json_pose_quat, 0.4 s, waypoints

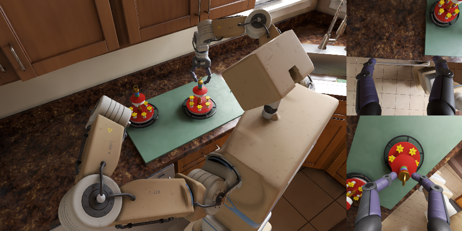R 464 -247 210, 0 -1 -100, -95 -32 1, 32, tips 0 -25 146, 0 24 146. L 408 351 294, 47 -8 -88, -17 -98 0, 126, tips 0 75 146, 0 -74 147. Base. Camera -127 521 917, 52 -49 -70, -72 -70 -4
{"right": {"position": [0.464, -0.247, 0.210], "rotation": [0.004, 0.813, -0.583, 0.000], "gripper": 0.032, "thumb": [0.000, -0.025, 0.146], "index": [0.000, 0.024, 0.146]}, "left": {"position": [0.408, 0.351, 0.294], "rotation": [0.021, 0.966, -0.085, 0.242], "gripper": 0.126, "thumb": [0.000, 0.075, 0.146], "index": [0.000, -0.074, 0.147]}, "base": [0.000, 0.000, 0.000]}

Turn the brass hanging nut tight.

{"right": {"position": [0.465, -0.247, 0.210], "rotation": [0.002, 0.988, -0.152, 0.000]}, "left": {"position": [0.407, 0.351, 0.294], "rotation": [0.022, 0.966, -0.085, 0.242]}}
